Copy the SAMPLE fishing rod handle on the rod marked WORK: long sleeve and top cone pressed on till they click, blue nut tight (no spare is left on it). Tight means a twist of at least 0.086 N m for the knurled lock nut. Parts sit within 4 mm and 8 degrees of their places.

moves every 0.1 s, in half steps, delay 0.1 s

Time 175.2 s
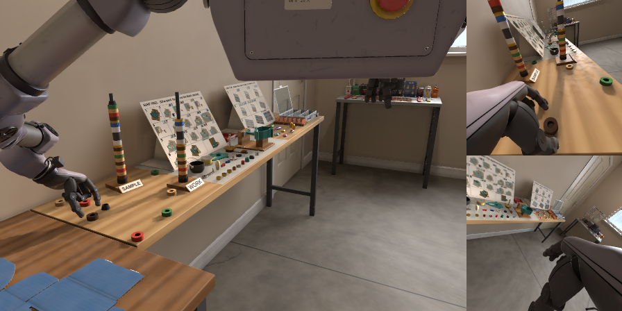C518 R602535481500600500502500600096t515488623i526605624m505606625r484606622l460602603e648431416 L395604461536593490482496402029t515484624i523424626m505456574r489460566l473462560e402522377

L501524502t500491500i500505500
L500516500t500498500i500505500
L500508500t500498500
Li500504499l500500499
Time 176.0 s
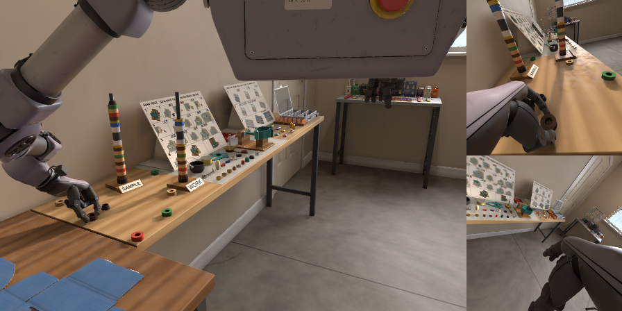C518 R602535481500600500502500600096t515488623i526605624m505606625r484606622l460602603e648431416 L395608461536593489482496402015t516475624i522435625m505456572r489460564l473462558e405525379

L502482501m500500497r500500497l500500498
L504464505t501492499i499509498m500500497l500500498
L509450510t502496499i500505498m500500497r500500497l500500498
L518432520t502497500i500504499m500500497l500499498
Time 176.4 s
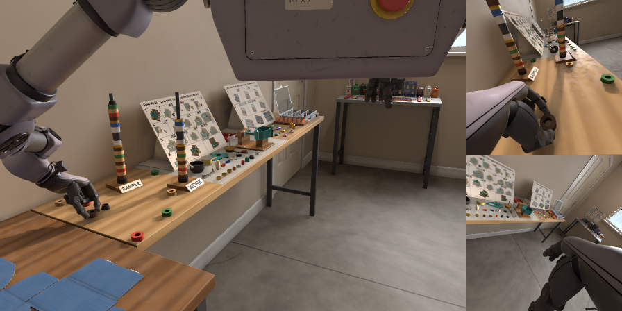C518 R602535481500600500502500600096t515488623i526605624m505606625r484606622l460602603e648431416 L396603462536593489482496402014t514475624i522434626m505456568r489460561l473462555e401521377

L527418530r500499498
L533410536t501494499i500505499
L538410539t501493498i500506498r500498499l500499499
L541412542t501492498i500508498m500499498
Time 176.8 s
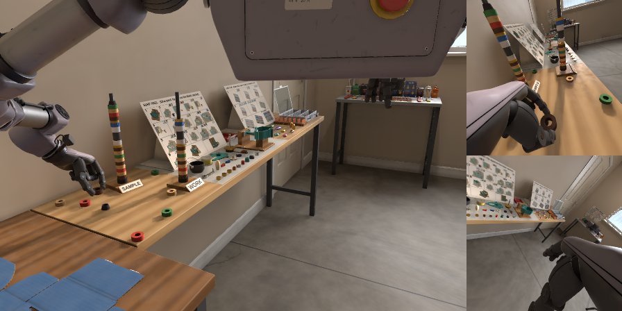C518 R602535481500600500502500600096t515488623i526605624m505606625r484606622l460602603e648431416 L402585468535593489482496402015t515475624i522434626m505456566r488459558l473461554e394508376

L542414544t501491498i499509497r500499498l500499498
L542414546t501490498i499510497m500499498
L544414546t501489498m500500498
L545416548500498500500t502489498l500499499
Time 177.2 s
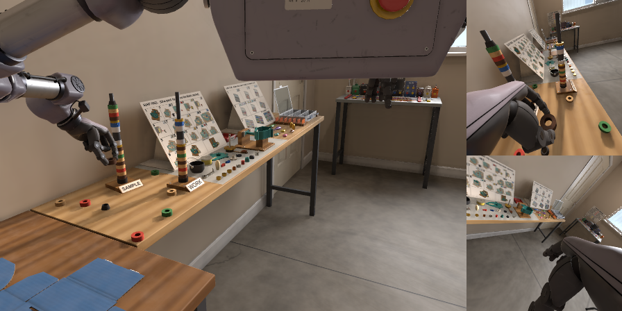C518 R602535481500600500502500600096t515488623i526605624m505606625r484606622l460602603e648431416 L411567478536593489482496402015t515475624i522435625m505455564r488458556l472460552e392503380

L545416548500494500500m500500499r500499499
L544418546499490498500
L544418546499486498500
L547420549502484499500
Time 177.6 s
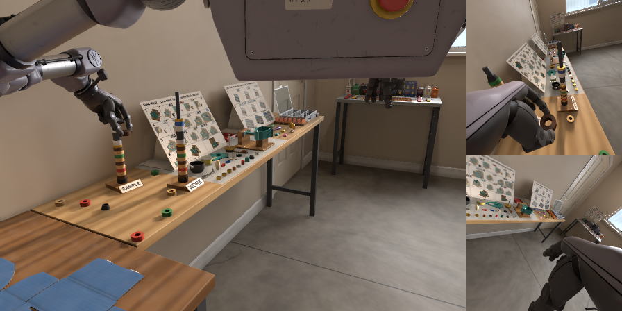C518 R602535481500600500502500600096t515488623i526605624m505606625r484606622l460602603e648431416 L421549487536593491487495401014t515474624i522434625m505455563r488457556l472460551e395509387

L553422554502482499500
L556428557500482500500
L559436560500482500500
L562450563500482500500
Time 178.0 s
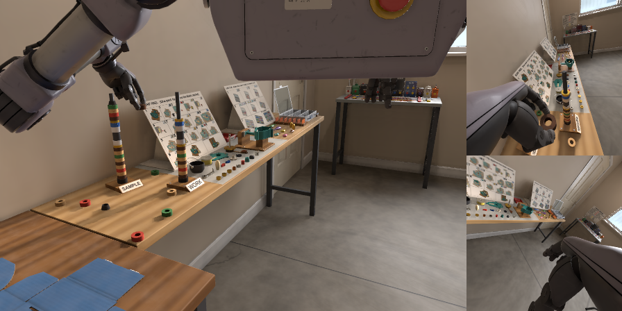C518 R602535481500600500502500600096t515488623i526605624m505606625r484606622l460602603e648431416 L432532499537593497501496400014t515474624i522434625m505455563r488457555l472460551e410525405

L565462567500482500500
L562476565500486500500
L558488558499490502500
L549498546499492502500
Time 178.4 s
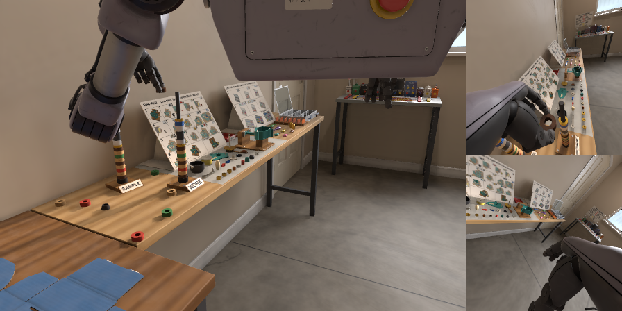C518 R602535481500600500502500600096t515488623i526605624m505606625r484606622l460602603e648431416 L445525513538592501513496401014t515474624i522434625m505455563r488457555l472459551e436532427

L540504537
L524508526500498500500t502491498i499508498
L513506517500498500500t502495499i499505499r500500501
Lt502496499i499504499m500500502r500501502l500501501
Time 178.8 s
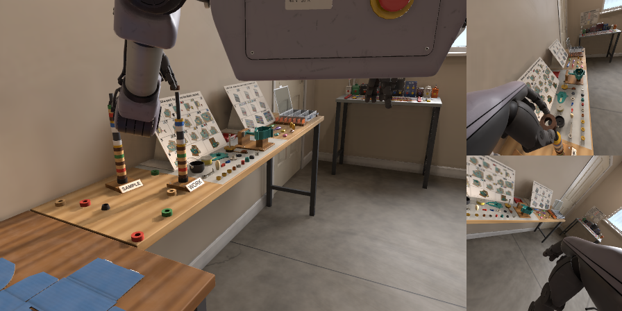C518 R602535481500600500502500600096t515488623i526605624m505606625r484606622l460602603e648431416 L452525520538592502516495401015t515474624i522434625m505455563r488457555l472459551e447532433

L502500501m500500503r500501503l500501502
Lm500501503r500501502
Lr500501502l500501502
L500502500
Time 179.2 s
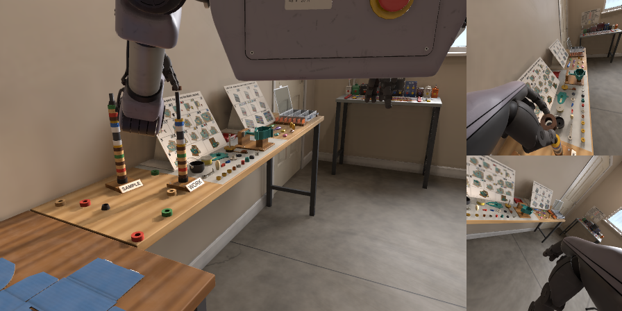C518 R602535481500600500502500600096t515488623i526605624m505606625r484606622l460602603e648431416 L453525520538593502516496401015t516475624i522434625m505456566r488458558l472461553e447532433

L500504500
L500506500
L500510500
L500520500
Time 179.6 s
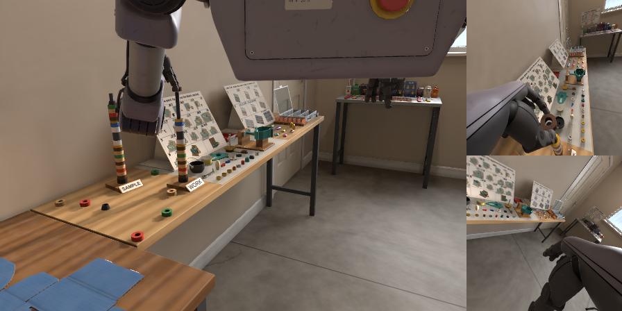C518 R602535481500600500502500600096t515488623i526605624m505606625r484606622l460602603e648431416 L453527521538593502516496401015t516475624i522434625m505456566r488458559l473461554e447532433

L500540500
L499560498
L499576498
L500582500
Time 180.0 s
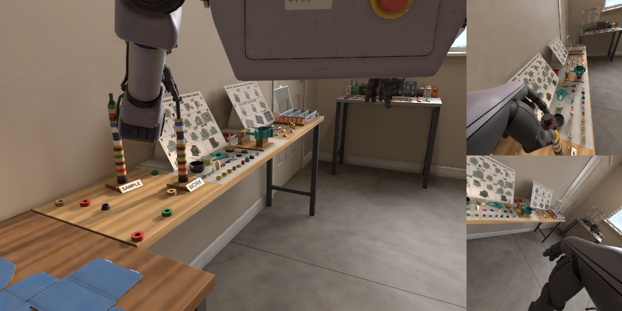C518 R602535481500600500502500600096t515488623i526605624m505606625r484606622l460602603e648431416 L453538520538593502516495401015t516475624i522434625m505456566r488458559l473461554e448537428

L500568500
L500544500t501495499m500500501
L500522500
hold
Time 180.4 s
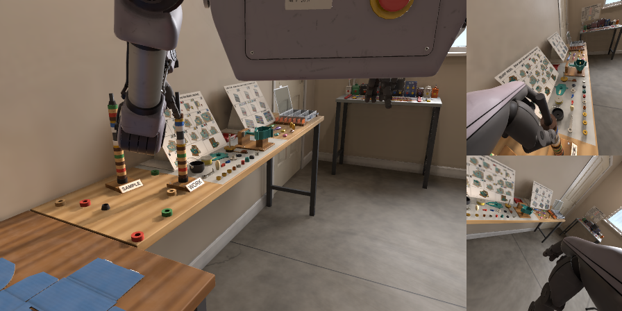C518 R602535481500600500502500600096t515488623i526605624m505606625r484606622l460602603e648431416 L453549520538593502516495401015t516475624i522434625m505456567r488458559l473461554e449540423

hold
hold
Lt500498500i500502500
L496500501t500501500i500501500
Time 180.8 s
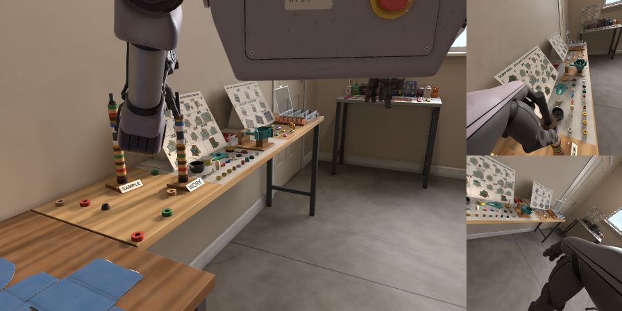C518 R602535481500600500502500600096t515488623i526605624m505606625r484606622l460602603e648431416 L453549520538593502516496401015t516475624i522434625m505456567r488458559l473461554e449540423

L487504499500498500500i500499500
L474510495500496500500
L452522485500492500500t500501500i500499500
L431534476501486502500t500503500i501496500m500500502r500501502l500500501
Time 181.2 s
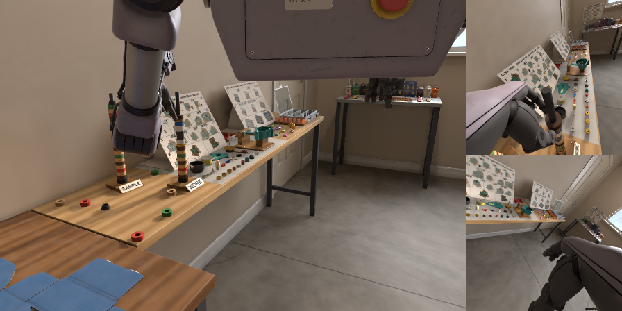C518 R602535481500600500502500600096t515488623i526605624m505606625r484606622l460602603e648431416 L447551519538593503519496402017t516476624i522433625m505456567r488458559l473461554e444540420

L419546465500480500500t500507500i501492500m500500504r500501504l500501503
L415554458500478500500t499510500i501489500m500500505r500501505l500501504
L413558452500476500500t499510500i501490500m500500505r500501504l500501504
L415556449500474500500t499506500r500500503
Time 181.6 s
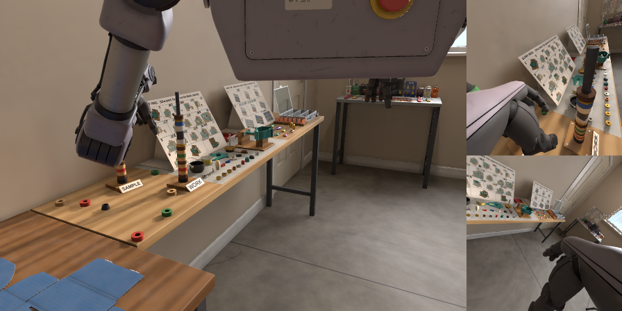C518 R602535481500600500502500600096t515488623i526605624m505606625r484606622l460602603e648431416 L429562511536593509535495406031t515486624i523422626m505456572r489460564l473462558e430541406

L419556448500476500500m500500502l500500502
L416560447500478500500r500500501
L417560449501486502500
L419558450
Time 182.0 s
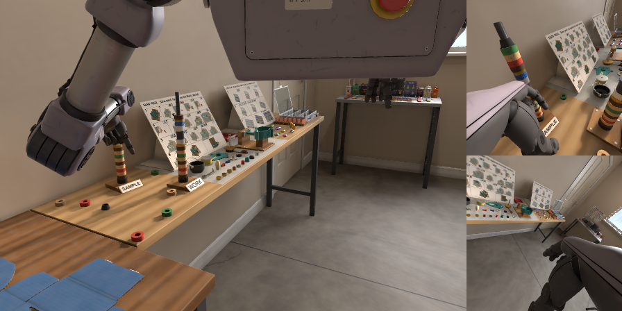C518 R602535481500600500502500600096t515488623i526605624m505606625r484606622l460602603e648431416 L411575500535593514548495412035t515488624i524419626m505456574r489460566l473462559e418537391

L419558450500498500500
L417560449
L420558452
L427554456
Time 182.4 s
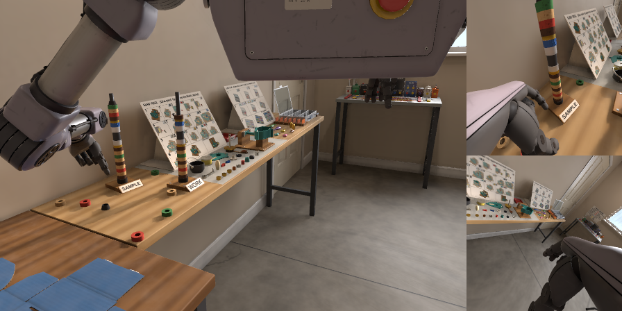C518 R602535481500600500502500600096t515488623i526605624m505606625r484606622l460602603e648431416 L393587490535593514549495413035t515488624i524419626m505456574r489460566l473462559e409530382

L438550464
L449546469
L467534480
L478528488
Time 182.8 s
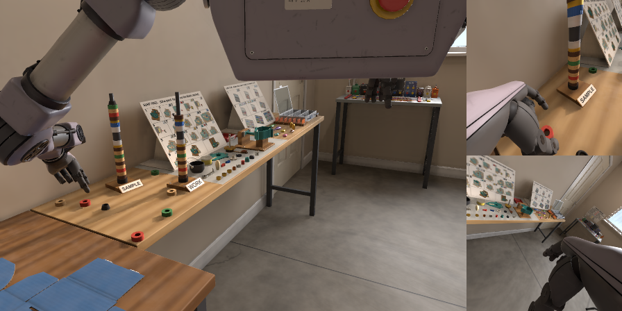C518 R602535481500600500502500600096t515488623i526605624m505606625r484606622l460602603e648431416 L382597483535593515549495413035t515488624i524419626m505456574r489460566l473462559e408529382

L490520495
L498516499
L500512500
hold
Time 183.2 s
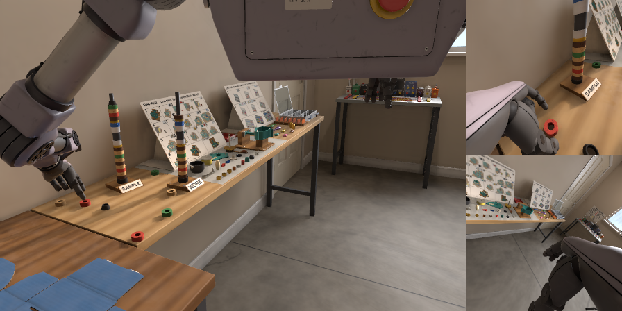C518 R602535481500600500502500600096t515488623i526605624m505606625r484606622l460602603e648431416 L381600483535593515549495413035t515488624i524419626m505456574r489460566l473462559e409530383

L500502500
hold
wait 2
L499510502t500496500i500503500
L499522502t500493500i499507500
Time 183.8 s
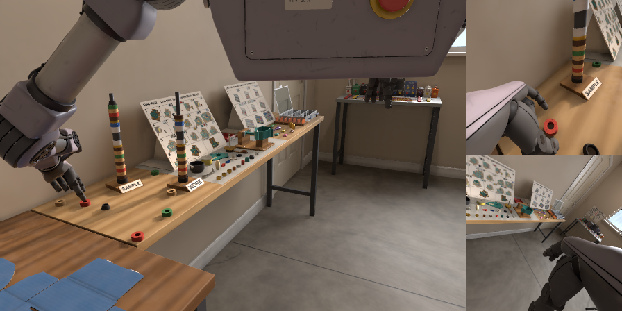C518 R602535481500600500502500600096t515488623i526605624m505606625r484606622l460602603e648431416 L381601483534593514549495413035t515488624i524420626m505456574r489460566l473462559e410531384

L501530504t500490500i499510500
L501530502t500489500i499511500
L498526501t500491500i499505500
L498516501t500498500i499505500
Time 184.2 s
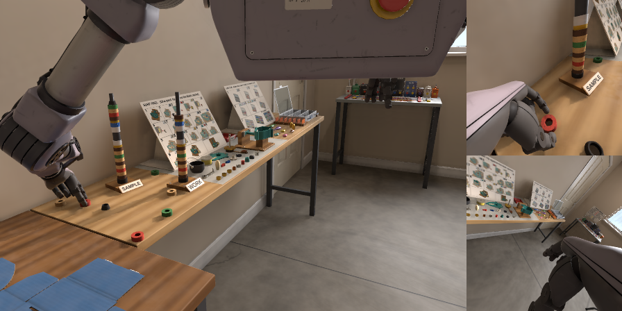C518 R602535481500600500502500600096t515488623i526605624m505606625r484606622l460602603e648431416 L381607483535593515549495413017t515476624i522431626m505456574r489460566l473462559e413533388

Lt500498500
Lt500499500
Lt500495499i499506498m500500498r500500498l500500498
Lt501490498i499510497m500500497r500500497
Lm500500497l500500497
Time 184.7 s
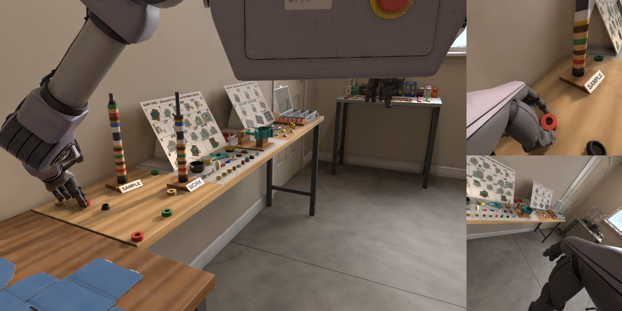C518 R602535481500600500502500600096t515488623i526605624m505606625r484606622l460602603e648431416 L381608483534593514549495413015t515475624i522434625m505456573r489460565l473462559e413534388

L502492499t501488497i499510497m500500497r500500497
L502480501500502500500m500500497r500500497l500500498
L507460504502504499500t501491498i499508498m500500497l500500498
L515442508502506499500t502495499i500505499m500500497r500500497l500500498
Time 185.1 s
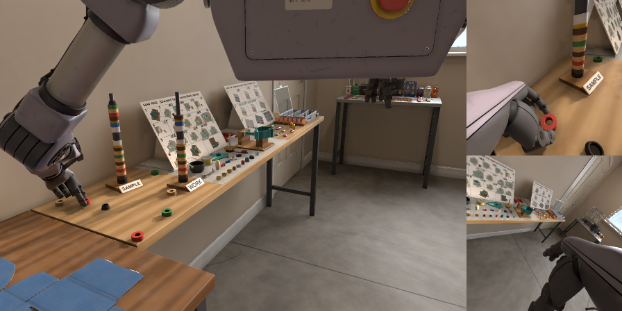C518 R602535481500600500502500600096t515488623i526605624m505606625r484606622l460602603e648431416 L381605483535593514548495412014t514474624i522434625m505456569r489460561l473462556e411532386

L527424515500510500500t502496499m500500497r500499498l500500498
L538410523500516500500t502495499i500506498r500499498l500499498
L548404528500520500500t501493499i499507498m500499498
L552404529500520500500t501491499i499508498m500499498r500499498l500499498
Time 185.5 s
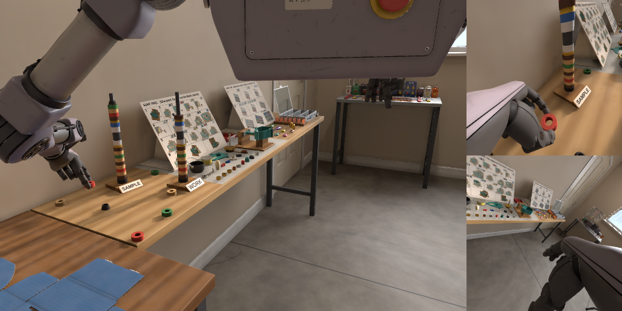C518 R602535481500600500502500600096t515488623i526605624m505606625r484606622l460602603e648431416 L388588487535593512540496409015t515475624i522434625m505456566r488459559l473462553e405525382

L554406530499520498500t501490498i499509498m500499498
L557406532499520498500t502489498i499510498l500499499
L557406534499520498500i499511497m500500499r500499499l500499499
L560406535499518498500
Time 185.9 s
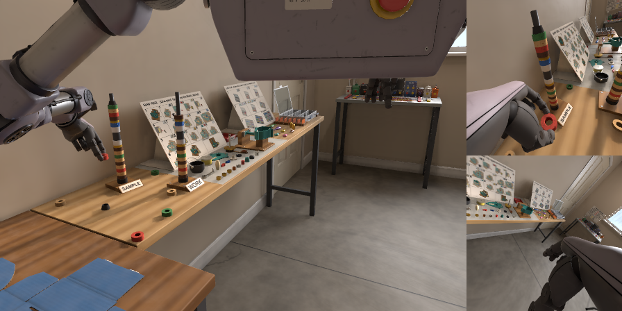C518 R602535481500600500502500600096t515488623i526605624m505606625r484606622l460602603e648431416 L400568493536593506527496404015t514474624i522434626m505455564r488458557l472461552e401520386

L559408533499516498500m500500499l500499499
L561408532500512500500
L562410534
L566414535t502491498i499509498
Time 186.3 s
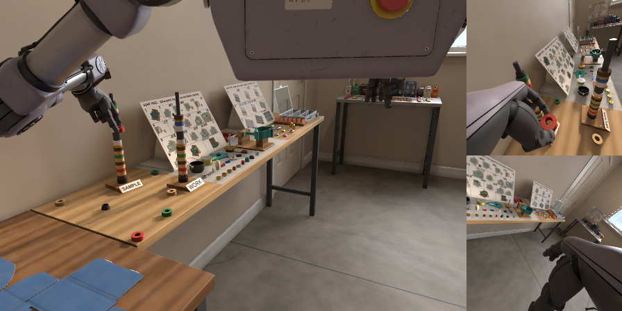C518 R602535481500600500502500600096t515488623i526605624m505606625r484606622l460602603e648431416 L412548500537593503517496402015t514474624i522434625m505455563r488457556l472460551e404521396

L571418538
L576424539
L580436542t502492498
L588448546t502493499i499507498
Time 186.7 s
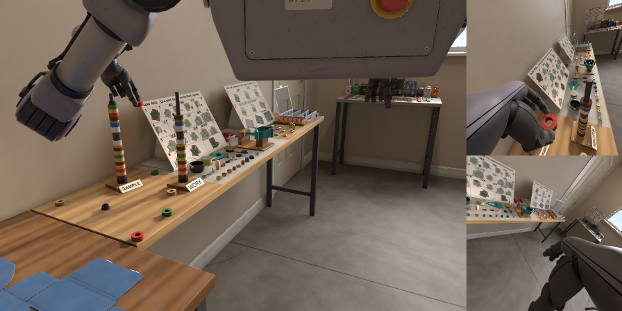C518 R602535481500600500502500600096t515488623i526605624m505606625r484606622l460602603e648431416 L428531508537593503517496402015t514474624i522434626m505455563r488457556l472460551e418528414

L586466546t502494499i499506498m500500501l500501501
L580482542t502495499m500500502r500500501l500501502
L568494535500502500500t502496499i500504499m500501503r500501502
L556502528m500501503r500501503l500501502
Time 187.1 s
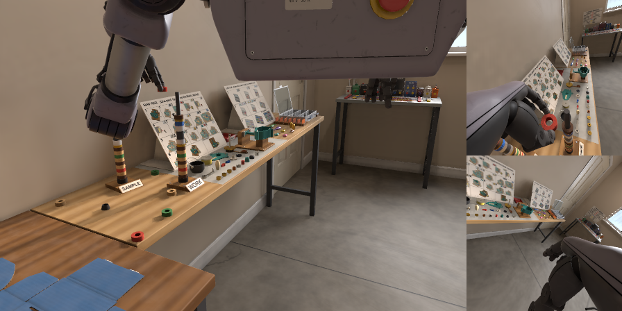C518 R602535481500600500502500600096t515488623i526605624m505606625r484606622l460602603e648431416 L446525517537593502517496402015t515475624i522434625m505455564r488457557l472460552e440531430

L537504519t501495499m500501503
L520504511t500494499
Ll500500501
L502500501i500505499
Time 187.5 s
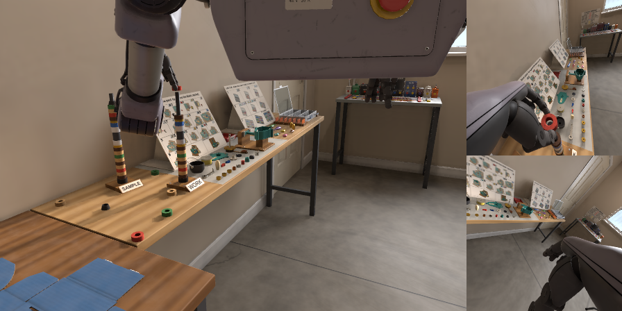C518 R602535481500600500502500600096t515488623i526605624m505606625r484606622l460602603e648431416 L453525521537593502516496401015t515475624i522434626m505456567r488458559l473461553e447532433

L500500500
hold
hold
L498502499
L496506499
